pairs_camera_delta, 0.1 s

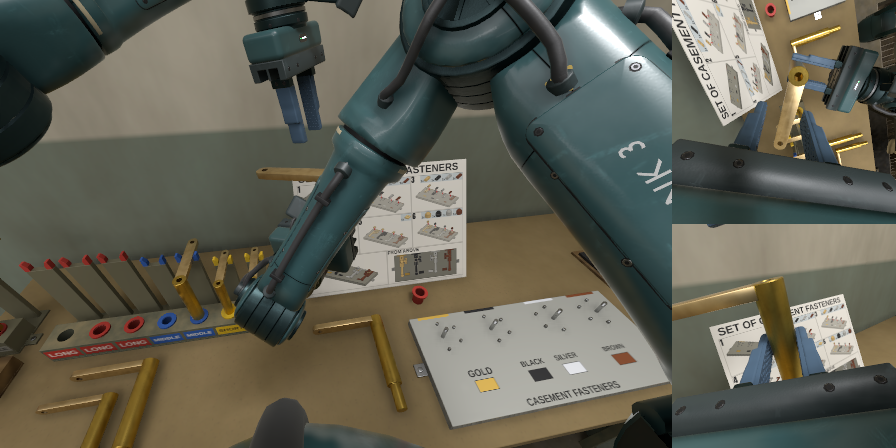R 4 -27 455, 36 -57 74, 92 9 -37, 28. L -43 -140 403, 17 79 59, -37 61 -70, 40. Base. Camera 572, 0 -77 -64

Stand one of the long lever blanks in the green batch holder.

R: position x=-8 y=-20 z=+0 rotation rx=+1.5 ry=+0.6 rz=-0.8 grip=-28 | L: position x=+0 y=+3 z=+0 rotation rx=+0.1 ry=+0.1 rz=+0.1 | base forward=+0 left=+0 turn_left=+0.0
